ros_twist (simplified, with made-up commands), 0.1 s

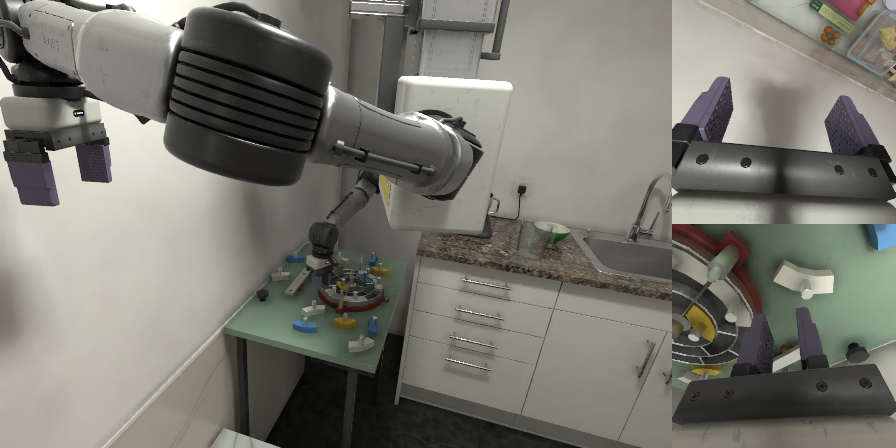R 230 -294 929, 0 0 -100, 72 69 0, 26. L 525 359 1427, 0 0 -100, 0 100 0, 94. Base. Camera 183 814 1572, 1 -93 -36, -100 -3 6

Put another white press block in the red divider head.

right_twist: {linear: {x: 0.049, y: 0.050, z: -0.034}, angular: {x: 0.00, y: 0.00, z: 0.00}}
right_gripper: {position: 0.034}
left_twist: {linear: {x: 0.000, y: 0.000, z: 0.000}, angular: {x: 0.00, y: 0.00, z: 0.00}}
left_gripper: {position: 0.094}
cmd_vel: {linear: {x: 0.000, y: 0.000}, angular: {z: 0.00}}
